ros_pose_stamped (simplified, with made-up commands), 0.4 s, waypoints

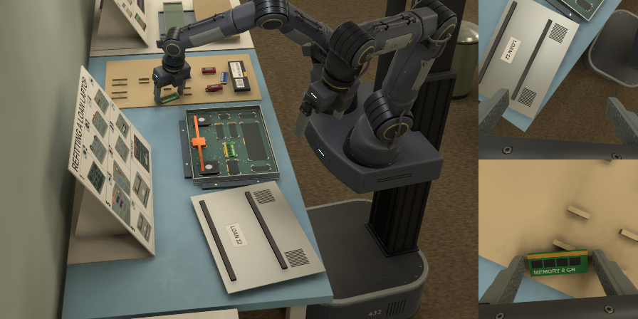R 569 -289 803, 10 -26 -96, -94 -34 0, 77. L 359 412 1114, 11 -26 -96, -92 -39 0, 110. Base. Camera 866 1501 1907, -23 -76 -60, -96 28 1
right_pose: {position: {x: 0.5693, y: -0.2891, z: 0.8032}, orientation: {x: 0.811, y: -0.568, z: 0.116, w: 0.081}}
right_gripper: {position: 0.0765}
left_pose: {position: {x: 0.3588, y: 0.4118, z: 1.1135}, orientation: {x: 0.824, y: -0.549, z: 0.121, w: 0.078}}
left_gripper: {position: 0.1100}
base: {forward: 0.0000, left: 0.0000, turn_left: 0.000}

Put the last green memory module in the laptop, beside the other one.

right_pose: {position: {x: 0.5692, y: -0.2889, z: 0.8030}, orientation: {x: 0.810, y: -0.568, z: 0.119, w: 0.079}}
right_gripper: {position: 0.0326}
left_pose: {position: {x: 0.3589, y: 0.4119, z: 1.1135}, orientation: {x: 0.824, y: -0.548, z: 0.121, w: 0.079}}
base: {forward: 0.0000, left: 0.0001, turn_left: 0.000}
